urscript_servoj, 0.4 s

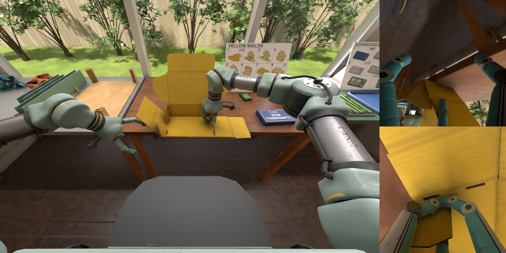R joints 94 20 -99 76 -115 99 71, 578 -105 762, 2 1 -100, -68 73 0, 0, tips 0 -7 145, 5 2 146, -9 4 146. L joints 86 70 -87 127 -117 72 112, 450 250 794, 34 -36 -87, 33 91 -25, 125, tips 0 71 147, 61 -35 147, -61 -35 147. Torso joints 183. Base. Head 0 46. Camera 100 2 1221, 69 0 -72, 0 -100 0
servoj([1.6390, 0.3575, -1.7349, 1.3263, -2.0087, 1.7236, 1.2475]) # right
rq_move(255) # right
set_thumb([0.000, -0.007, 0.145]) # right
set_index([0.005, 0.002, 0.146]) # right
set_middle([-0.009, 0.004, 0.146]) # right
servoj([1.5030, 1.2212, -1.5199, 2.2126, -2.0431, 1.2540, 1.9518]) # left
rq_move(30) # left
set_thumb([0.000, 0.071, 0.147]) # left
set_index([0.061, -0.035, 0.147]) # left
set_middle([-0.061, -0.035, 0.147]) # left
set_torso([0.183])
set_base([0.000, 0.000, 0.0000])
set_head([0.0007, 0.8035])

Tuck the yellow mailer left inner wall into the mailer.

servoj([1.6100, 0.3462, -1.7477, 1.3026, -2.0138, 1.7076, 1.2380]) # right
rq_move(235) # right
set_thumb([0.000, 0.008, 0.137]) # right
set_index([-0.014, -0.008, 0.132]) # right
set_middle([0.015, -0.009, 0.132]) # right
servoj([1.5434, 0.9913, -1.4969, 2.3234, -2.4125, 1.5054, 2.5698]) # left
rq_move(2) # left
set_thumb([0.000, 0.078, 0.147]) # left
set_index([0.068, -0.039, 0.147]) # left
set_middle([-0.070, -0.041, 0.146]) # left
set_torso([0.182])
set_base([0.000, 0.000, 0.0001])
